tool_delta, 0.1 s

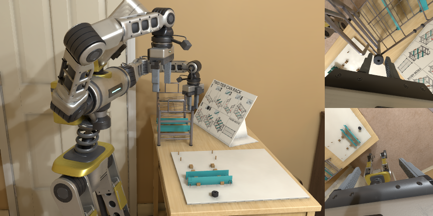R 2 266 1077, 0 100 0, -31 0 -95, 110. L 162 528 1651, 1 100 0, 76 0 65, 36. Base. Camera 742, 0 31 95, 100 -1 0

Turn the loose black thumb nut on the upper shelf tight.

R500500500 L500500500500500500464 B500500500
